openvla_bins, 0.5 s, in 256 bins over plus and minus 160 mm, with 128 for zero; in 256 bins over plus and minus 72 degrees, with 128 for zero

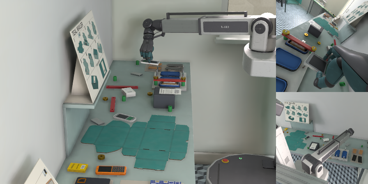R 74 -180 2704, 7 93 35, -22 36 -91, 20, tips 16 19 107, 17 77 105, 7 32 70, -7 29 64, -17 31 57. Base. Camera 941, 0 -93 -37

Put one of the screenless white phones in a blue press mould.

208 156 126 128 120 125 15 128 128 128 128 128 128 128 128 128 128 128 128 128 128 128 128 128 128
